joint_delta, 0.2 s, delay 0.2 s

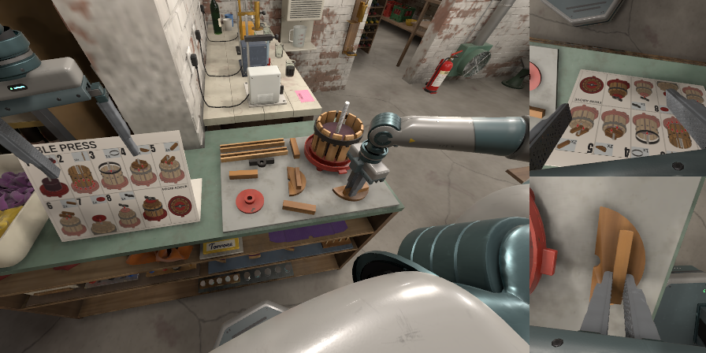R joints 112 92 -130 129 -102 76 139, 364 -493 40, 0 0 -100, -98 18 0, 15. L joints 112 35 -88 111 -68 97 -103, 520 143 334, 0 0 -100, 0 100 0, 128. Torso joints 668. Base. Camera 124 -36 609, 58 -28 -76, -44 -90 0

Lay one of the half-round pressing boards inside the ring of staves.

R507507513507510518498485 B500500500
